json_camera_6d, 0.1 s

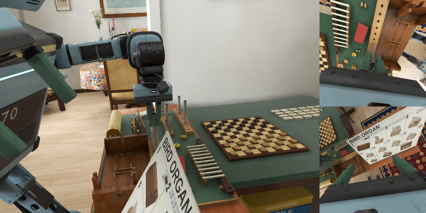R -139 8 246, 54 76 36, -4 46 -89, 110. L -17 48 646, 5 93 36, -99 9 -12, 14. Base. Camera 453, -5 -93 -36
{"right": {"position": [-0.139, 0.008, 0.246], "rotation": [0.841, -0.465, -0.276, -0.040, 0.456, -0.889], "gripper": 0.110}, "left": {"position": [-0.017, 0.048, 0.646], "rotation": [0.142, 0.350, -0.926, -0.989, 0.093, -0.117], "gripper": 0.014}, "base": [0.000, 0.000, 0.000]}

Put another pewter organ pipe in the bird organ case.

{"right": {"position": [-0.139, 0.008, 0.246], "rotation": [0.841, -0.464, -0.276, -0.040, 0.456, -0.889], "gripper": 0.110}, "left": {"position": [-0.016, 0.054, 0.648], "rotation": [0.143, 0.350, -0.926, -0.989, 0.093, -0.117], "gripper": 0.000}, "base": [0.000, 0.000, 0.000]}
